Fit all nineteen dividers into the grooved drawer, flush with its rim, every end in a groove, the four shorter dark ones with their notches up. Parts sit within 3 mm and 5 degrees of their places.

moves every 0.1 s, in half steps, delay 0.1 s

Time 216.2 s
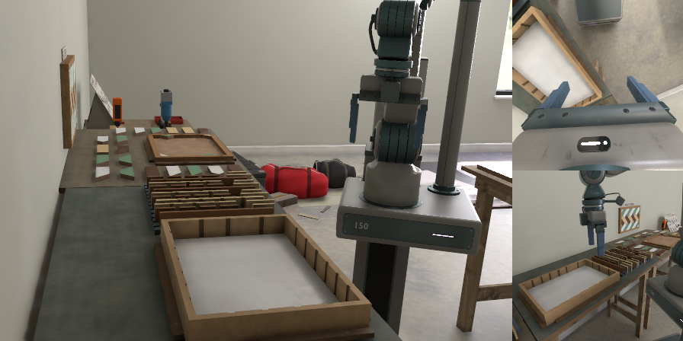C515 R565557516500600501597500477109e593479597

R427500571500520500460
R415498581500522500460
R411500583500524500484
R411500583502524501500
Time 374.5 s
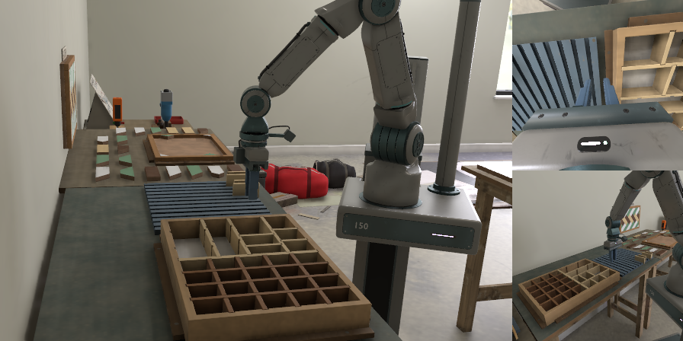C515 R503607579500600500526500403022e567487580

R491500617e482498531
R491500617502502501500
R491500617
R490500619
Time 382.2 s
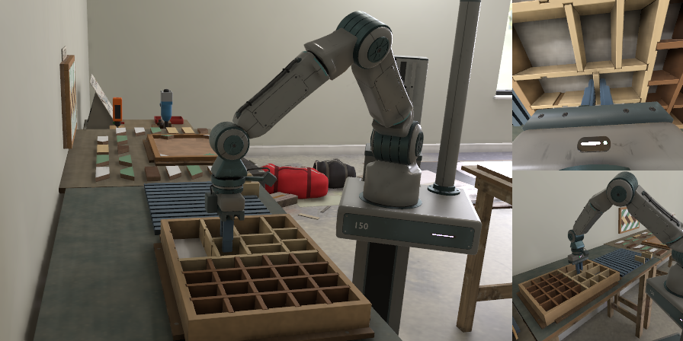C515 R491620525501600500526500403008e557509549

R500506500
hold
hold
R500500500500500500513
hold
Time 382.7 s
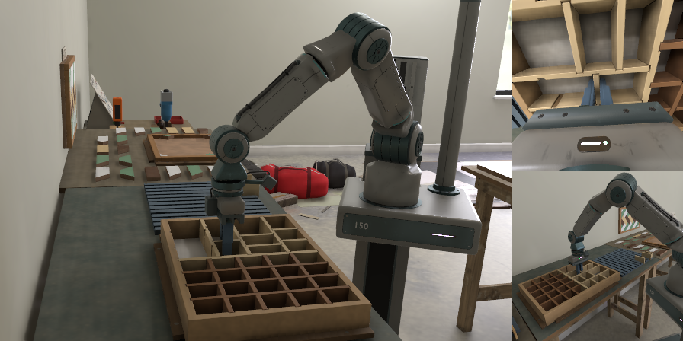C515 R491622525501600500526500403008e556510549

hold
hold
R500490500
R500472500
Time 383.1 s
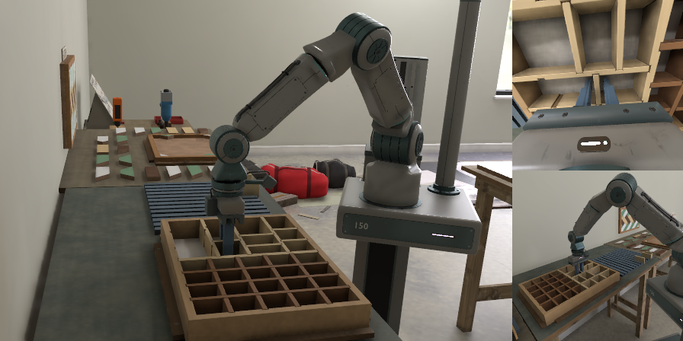C515 R491622525501600500526500403021e556510549

R500452512
R499438530
R500440557
R502456586
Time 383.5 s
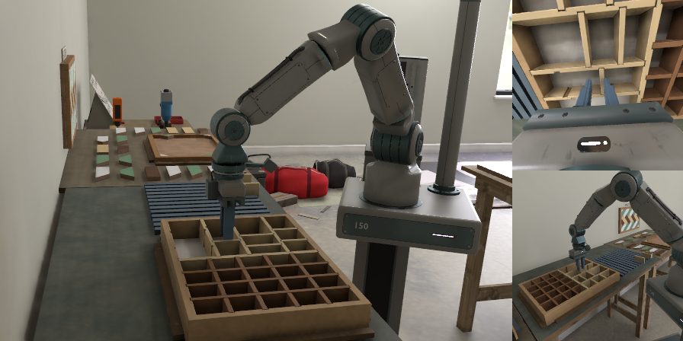C515 R491612529501600500526500403021e559505553

R501474607
R501488616
R501496616
R501500616e499478543
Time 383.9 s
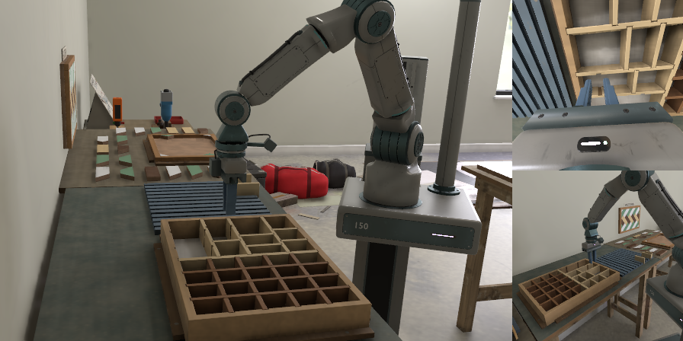C515 R491607550501600500526500403021e560497564

R501500616
R501500616
R501500616
R503500617
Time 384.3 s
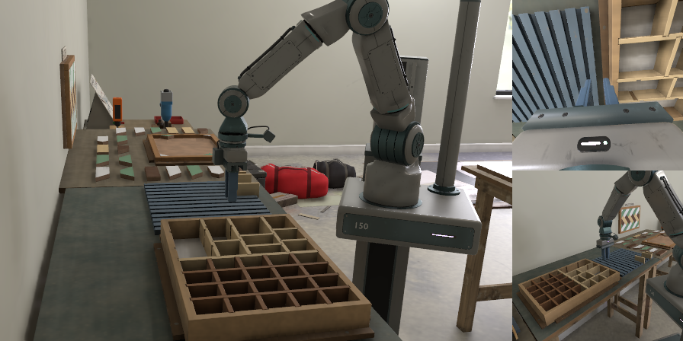C515 R491607573501600500526499403021e559493573

R504500615502502501500
R503500617
R501500616
R501498616
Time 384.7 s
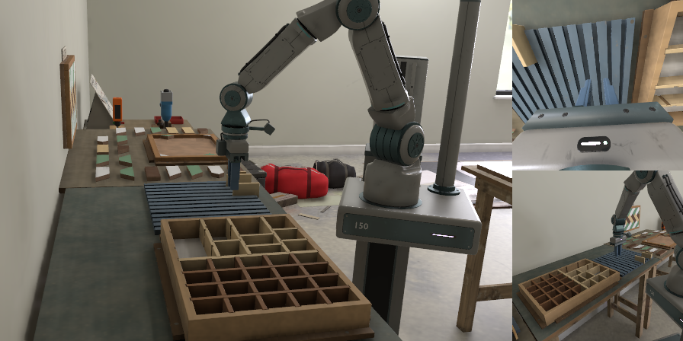C515 R492607597501600500525500403021e557490583

R501500616
R502500614
R501500616
R501500616
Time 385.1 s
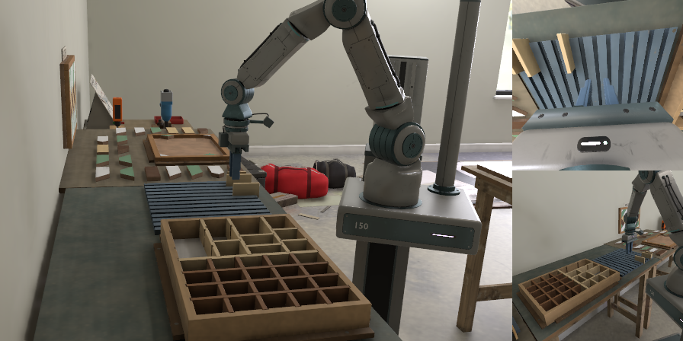C515 R492607620501600500525500403021e552490592

R503500617
R502500614
R502502614e466518543
R502506614
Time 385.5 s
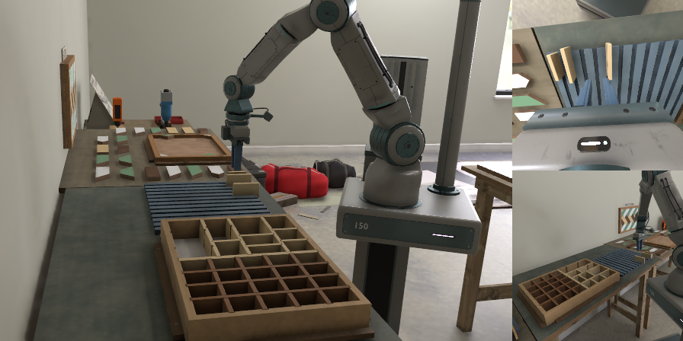C515 R492607644501600500525499403021e547492601

R502512605
R502518586
R500524557
R501528526
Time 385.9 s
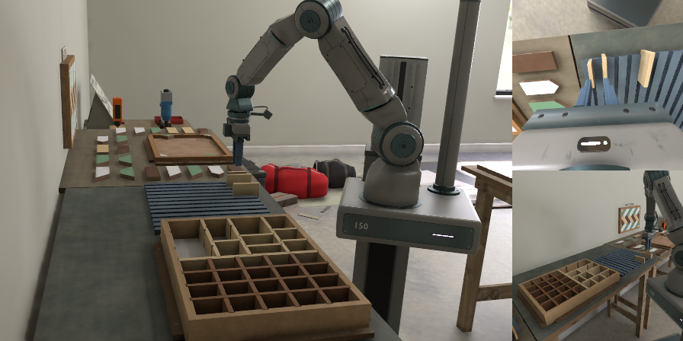C515 R492610663501600500525499403021e539497611

R501522507
hold
hold
hold
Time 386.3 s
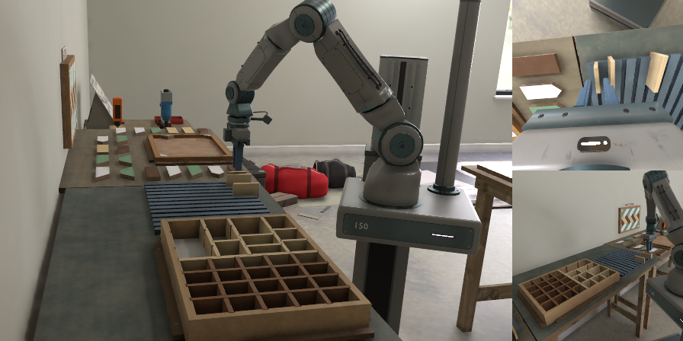C515 R492613665501600500525500403021e536499614

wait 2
R498512499
R497526501
R497534501
R500534500
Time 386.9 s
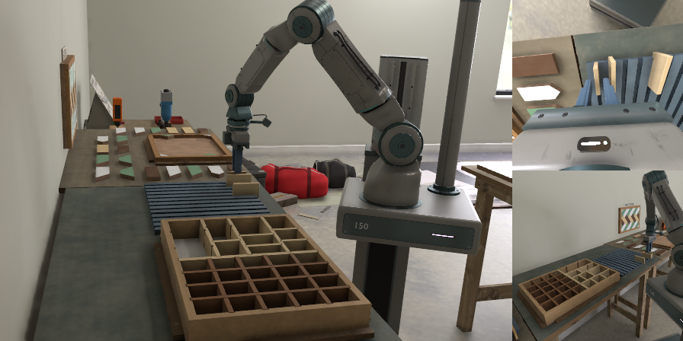C515 R491617665501600500525500403021e535500614

R502528501
R502522501
R500514500
hold
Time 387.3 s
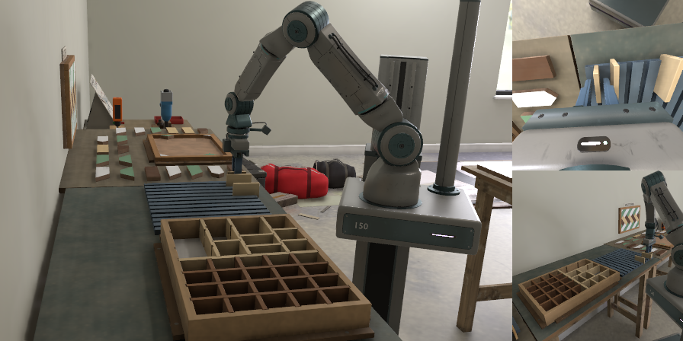C515 R492622665501600500525500403021e532503616

hold
R500500500500498500479
hold
hold
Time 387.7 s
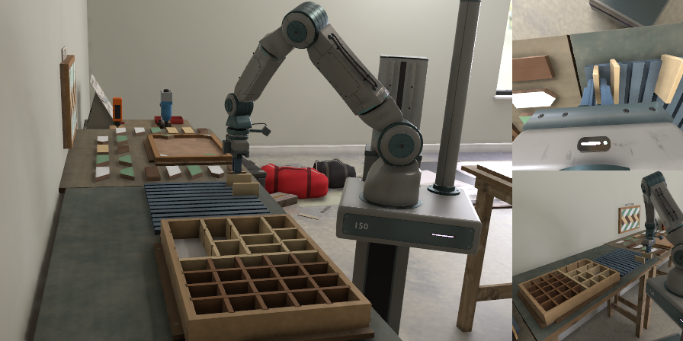C515 R492622665501600500526500403008e532503616

hold
R500496500
R500482500
R500462500
R501436498
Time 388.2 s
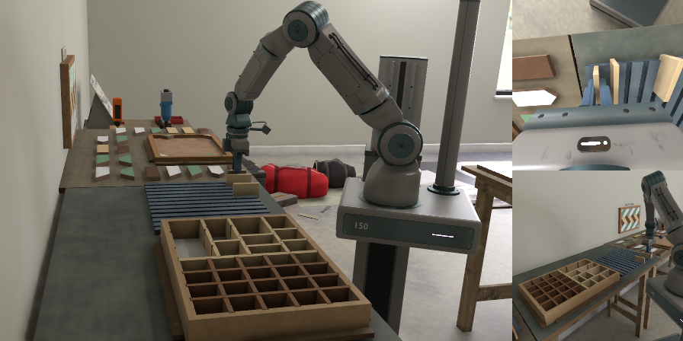C515 R491620665501600500526500403008e533503616

R502420492
R497426464
R496446431
R493468404
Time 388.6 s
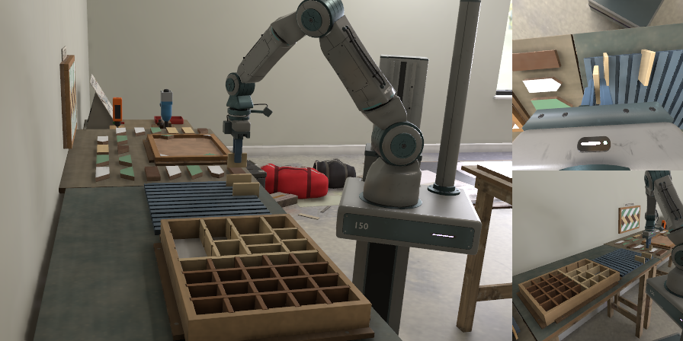C515 R491606661500600500526500403008e540496612

R495482391500500500500e535478442
R494492386
R494498386
R493500388
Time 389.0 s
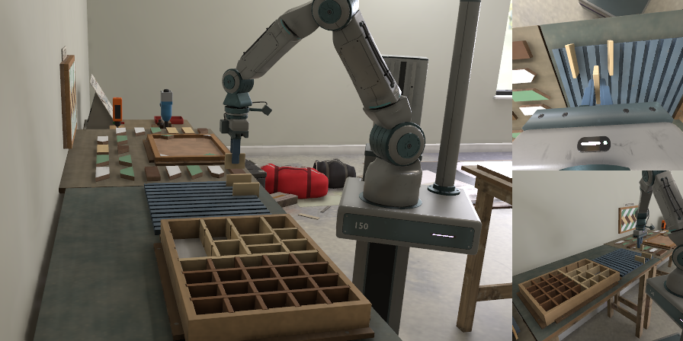C515 R490602639500600500526500403008e548491600

R493500388
R495500384
R495500384
R494500386
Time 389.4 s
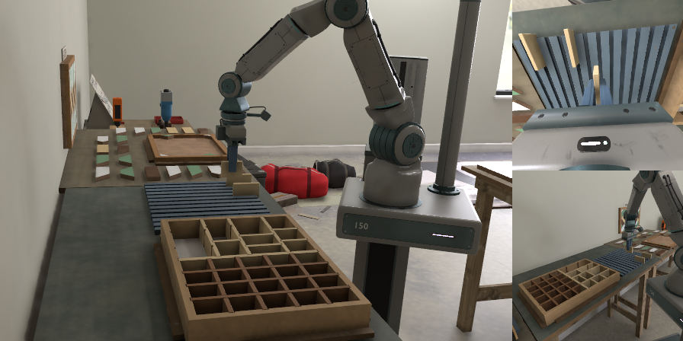C515 R489603616500600501526500403008e553490592

R494500386
R494500386
R494500386
R494500386
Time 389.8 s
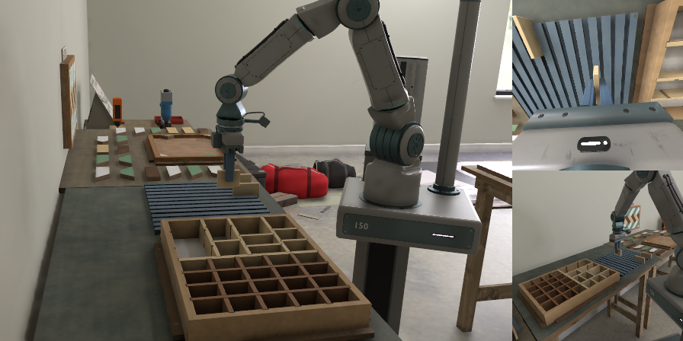C515 R488602593500600501526501403008e557490584

R494500386
R494500386
R494502386
R494504386e503524446
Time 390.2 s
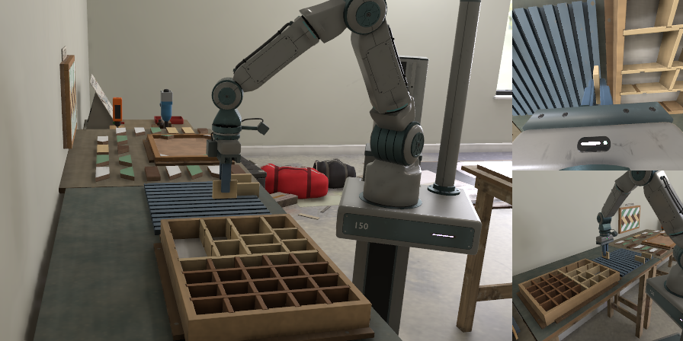C515 R487603570501600501526501403008e558492575

R495508391
R496514406
R496520426
R497524457
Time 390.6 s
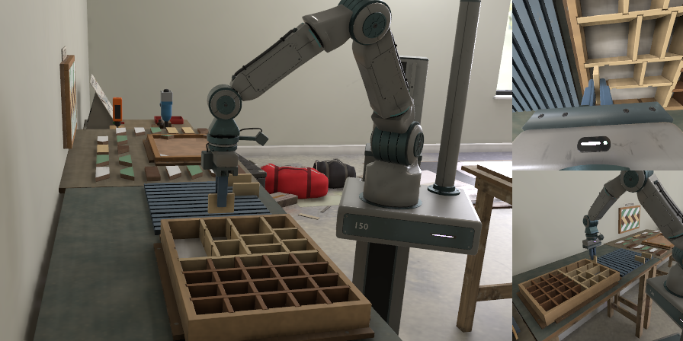C515 R486605549500600501526501403008e559498564

R499524481
R499514495
hold
R500500500
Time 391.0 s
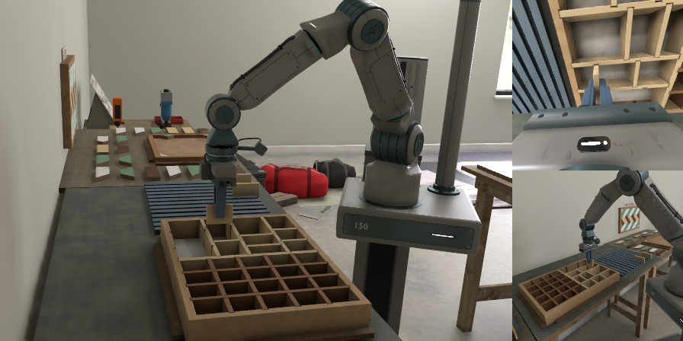C515 R486609545500600501526500403008e557501561

hold
hold
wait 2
R499506502
R499514502
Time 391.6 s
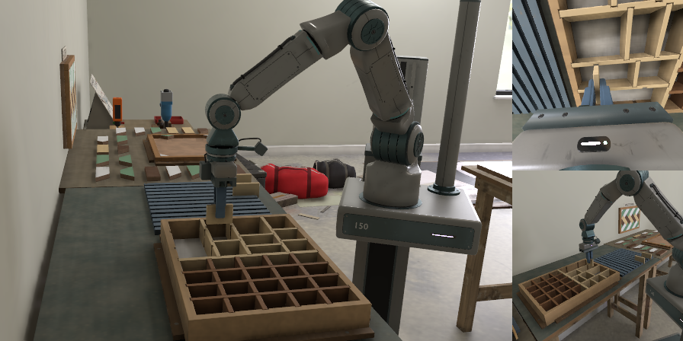C515 R486609545500600501526500403008e557501561

R499518502
R500516500500502500500
R500518500
R500524500
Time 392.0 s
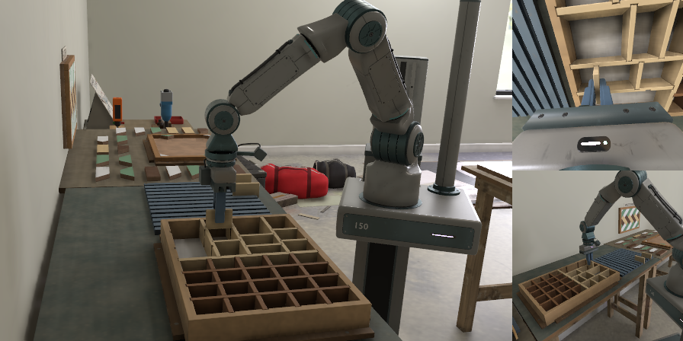C515 R486612545501600501525500403008e556502560

R500530500
R502532501
R500530500
R500526500
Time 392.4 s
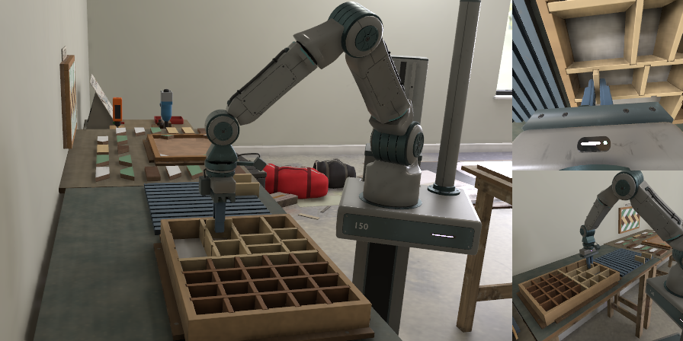C515 R486618545500600501525501403008e554504558

R500520500
R500512500
hold
hold
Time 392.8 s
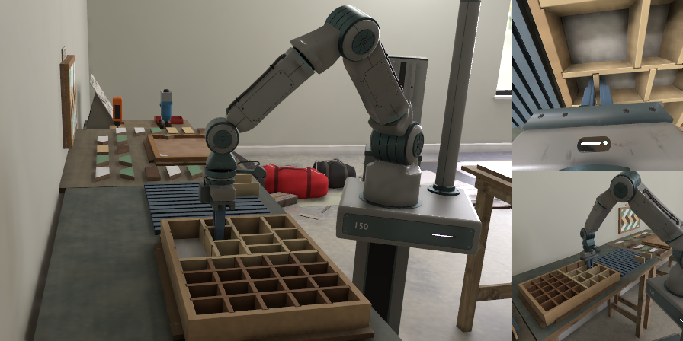C515 R486621545500600501525500403008e552506557

R500502500500500500514
hold
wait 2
R502496501
R500480500
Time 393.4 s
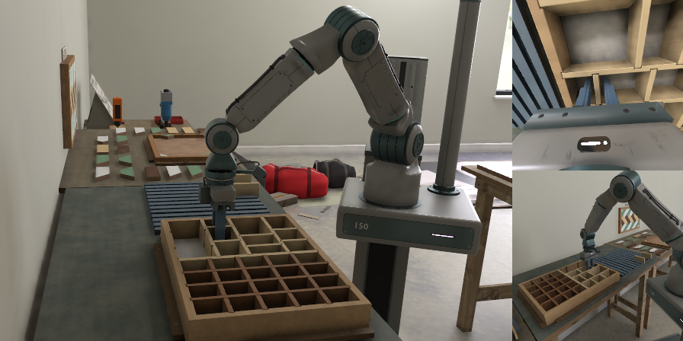C515 R486622545500600501525500403022e552506557

R500462504
R503444520
R508438539
R512446569
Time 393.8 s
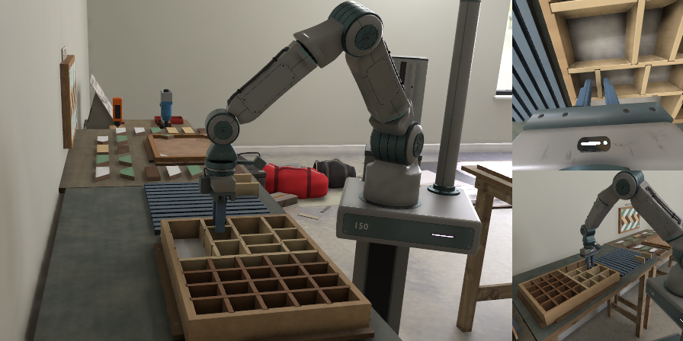C515 R486615546500600501525500403022e554503560

R516466594
R517484611
R516492613
R517496611
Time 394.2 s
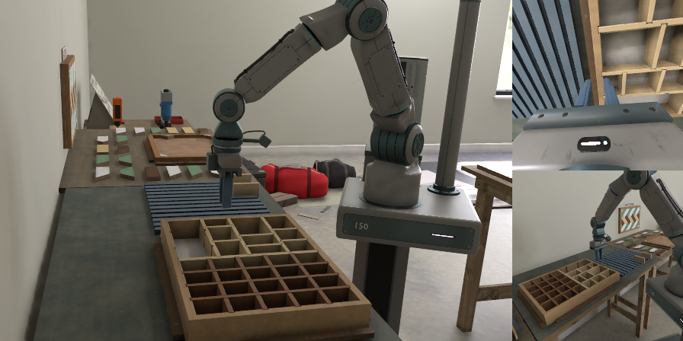C515 R489607564500600500525500403022e558495570

R519498612e501482542
R518500614
R519500612
R516500613
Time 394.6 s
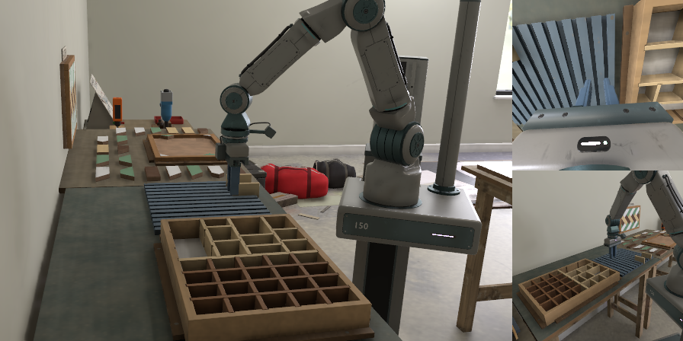C515 R492607586500600500525500403022e558490580

R519500612
R519500612
R517502611
R517506611
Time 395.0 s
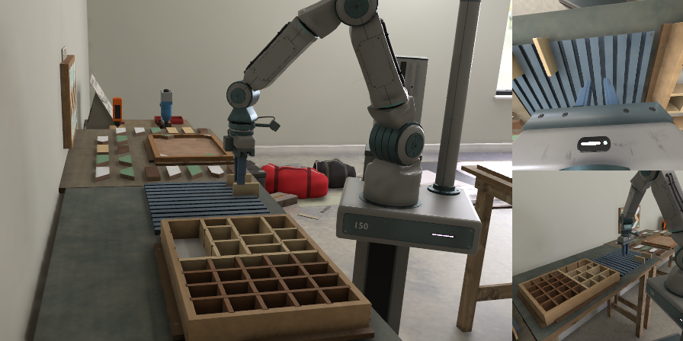C515 R496607609500600500525500403022e557488589

R517510608
R514516593
R512522571
R506524538
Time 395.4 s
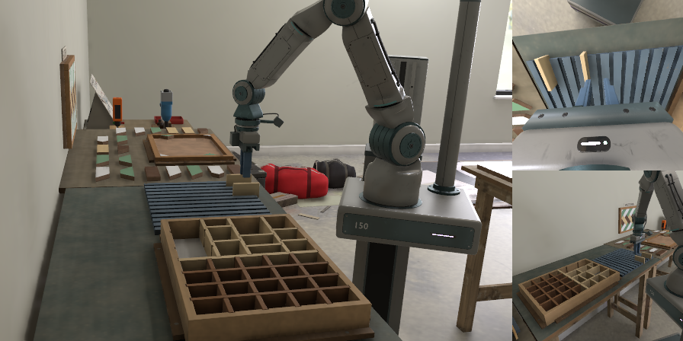C515 R499609630500600500525500403022e553489598

R504524514
R500516500
hold
hold
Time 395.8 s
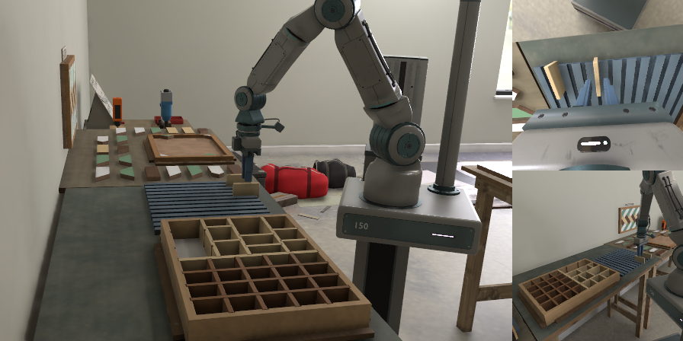C515 R500613635501600500525500403022e549491600

hold
R500500500
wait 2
R500512500
R500526500
R500534500500498500500
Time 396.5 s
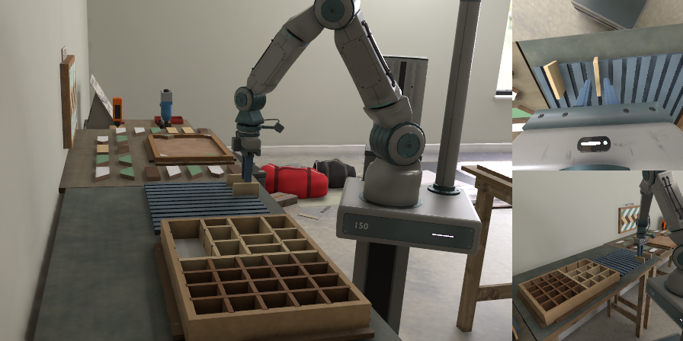C515 R500614635500600500525500403022e548491600

R500534500
R502528501
R501522498
R500512500
